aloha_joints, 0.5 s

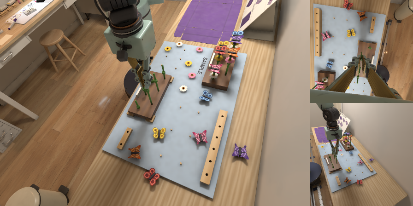R joints -17 31 114 0 35 37, 674 201 1024, 0 0 -100, -33 -94 0, 7. Torso joints 158. Base. Camera 1092 349 1531, -53 -17 -83, -7 99 -15
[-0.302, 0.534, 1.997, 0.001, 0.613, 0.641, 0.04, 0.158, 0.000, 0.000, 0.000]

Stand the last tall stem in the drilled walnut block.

[-0.303, 0.548, 2.004, 0.001, 0.592, 0.642, 0.04, 0.158, 0.000, 0.000, 0.000]
